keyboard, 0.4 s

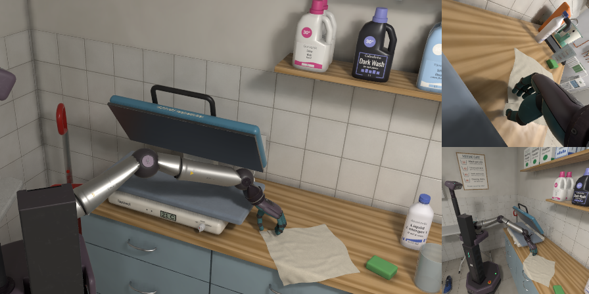R 236 1111 1546, 0 100 -4, 100 0 0, 40, tips 15 19 124, 21 74 126, 4 74 125, -13 74 122, -28 76 109. Camera 1134, 2 45 89, 100 -5 0

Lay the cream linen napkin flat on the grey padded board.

> f9 s1 x1
